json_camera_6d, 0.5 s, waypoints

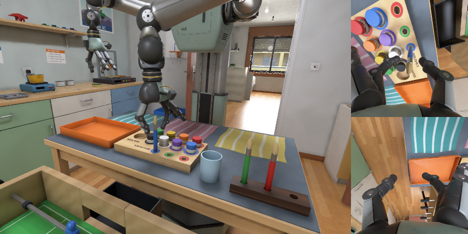R -392 -237 924, -2 96 28, 88 15 -44, 56, tips 0 -38 145, 23 99 132, 0 36 147, -23 99 132. L -65 32 597, 2 95 31, -78 21 -59, 41, tips 0 30 145, 23 -102 129, 0 -29 147, -23 -102 129. Base. Camera 318, 2 -96 -29
{"right": {"position": [-0.392, -0.237, 0.924], "rotation": [0.465, -0.236, 0.853, 0.885, 0.148, -0.442], "gripper": 0.056, "thumb": [0.000, -0.038, 0.145], "index": [0.023, 0.099, 0.132], "middle": [0.000, 0.036, 0.147], "ring": [-0.023, 0.099, 0.132]}, "left": {"position": [-0.065, 0.032, 0.597], "rotation": [0.621, 0.232, -0.749, -0.784, 0.205, -0.586], "gripper": 0.041, "thumb": [0.000, 0.030, 0.145], "index": [0.023, -0.102, 0.129], "middle": [0.000, -0.029, 0.147], "ring": [-0.023, -0.102, 0.129]}, "base": [0.000, 0.000, 0.000]}

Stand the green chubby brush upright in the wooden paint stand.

{"right": {"position": [-0.392, -0.237, 0.924], "rotation": [0.465, -0.235, 0.853, 0.885, 0.149, -0.442], "gripper": 0.056, "thumb": [0.000, -0.038, 0.145], "index": [0.023, 0.103, 0.128], "middle": [0.000, 0.036, 0.147], "ring": [-0.023, 0.103, 0.128]}, "left": {"position": [-0.047, -0.033, 0.567], "rotation": [0.621, 0.233, -0.749, -0.784, 0.207, -0.585], "gripper": 0.041, "thumb": [0.000, 0.030, 0.145], "index": [0.023, -0.102, 0.129], "middle": [0.000, -0.029, 0.147], "ring": [-0.023, -0.103, 0.129]}, "base": [0.000, 0.000, 0.000]}
